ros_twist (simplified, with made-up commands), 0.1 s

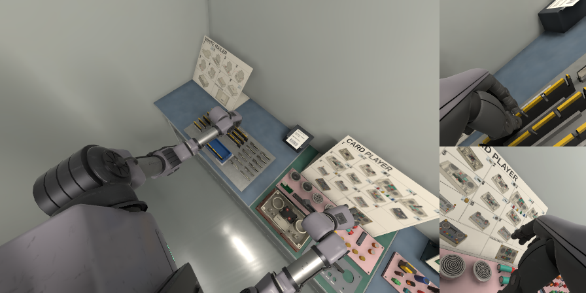R 619 -190 138, 34 -19 -92, 88 -27 38, 96, tips 15 -12 123, 26 105 124, 5 106 125, -16 106 122, -40 102 103. L 551 430 64, 6 1 -100, -99 -8 -6, 0, tips 15 -40 124, 21 -53 125, 5 -52 125, -11 -40 61, -27 -38 56. Base. Camera 193 51 869, 23 36 -90, 84 -55 0

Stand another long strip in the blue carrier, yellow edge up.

right_twist: {linear: {x: 0.000, y: 0.000, z: 0.000}, angular: {x: 0.00, y: 0.00, z: 0.00}}
right_gripper: {position: 0.096}
right_thumb: {thumb_x: 0.000, thumb_y: 0.000, thumb_z: 0.000}
right_index: {index_x: 0.000, index_y: 0.000, index_z: 0.000}
right_middle: {middle_x: 0.000, middle_y: 0.000, middle_z: 0.000}
right_ring: {ring_x: 0.000, ring_y: 0.000, ring_z: 0.000}
right_little: {little_x: 0.000, little_y: 0.000, little_z: 0.000}
left_twist: {linear: {x: -0.017, y: -0.001, z: 0.107}, angular: {x: 0.00, y: 0.00, z: 0.00}}
left_gripper: {position: 0.000}
left_thumb: {thumb_x: 0.000, thumb_y: 0.000, thumb_z: 0.000}
left_index: {index_x: 0.000, index_y: 0.000, index_z: 0.000}
left_middle: {middle_x: 0.000, middle_y: 0.000, middle_z: 0.000}
left_ring: {ring_x: 0.000, ring_y: 0.000, ring_z: 0.000}
left_little: {little_x: 0.000, little_y: 0.000, little_z: 0.000}
cmd_vel: {linear: {x: 0.000, y: 0.000}, angular: {z: 0.00}}
